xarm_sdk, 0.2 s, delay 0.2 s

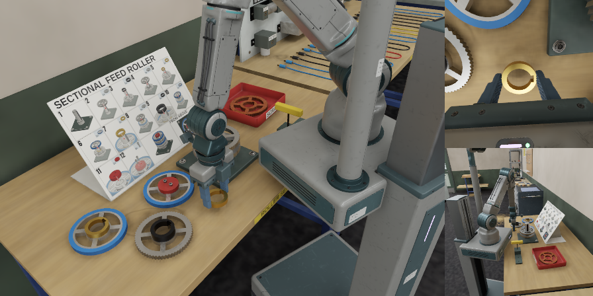R 136 373 38, 0 -1 -100, 33 -94 1, 57. Base. Camera -475 663 682, 71 -37 -59, -51 -86 -7
arm.set_servo_cartesian([135.7, 373.1, 37.8, 179.6, 0.2, 19.4])
arm.set_gripper_position(438)
base.move(0.0, 0.0, 0.0)

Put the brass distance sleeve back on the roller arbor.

arm.set_servo_cartesian([159.1, 359.5, 130.6, 179.6, 0.3, 19.3])
arm.set_gripper_position(360)
